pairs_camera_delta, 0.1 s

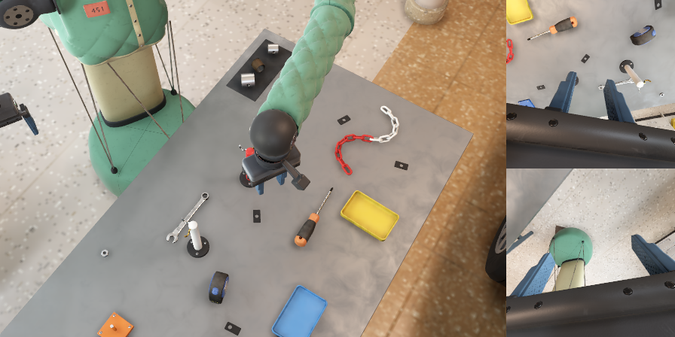R -553 -66 1238, -1 47 88, -89 40 -22, 110. L 37 33 1194, 0 47 88, -89 41 -22, 41. Base. Camera 1397, 1 -47 -88

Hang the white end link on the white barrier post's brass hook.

R: position x=+0 y=+0 z=+0 rotation rx=-0.1 ry=-0.1 rz=+0.0 | L: position x=+35 y=-22 z=+39 rotation rx=+0.1 ry=-0.2 rz=-0.3 | base forward=+0 left=+0 turn_left=+0.0
